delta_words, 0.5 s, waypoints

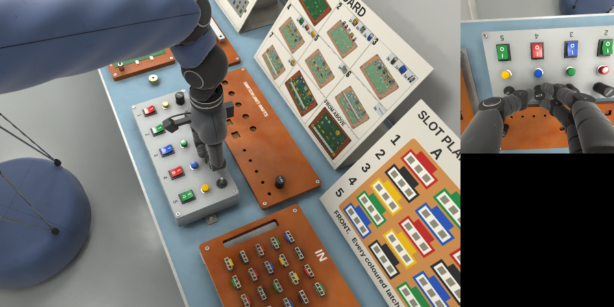R -38 704 471, 0 100 1, -31 -1 95, 7, tips 0 -15 176, 15 16 177, -15 13 177. Base. Camera 779, 1 83 56, 100 -1 0

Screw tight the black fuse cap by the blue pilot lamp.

R left 5 away 2 cw 55 tipleft 1 close 7t500521490i500486495m500486494
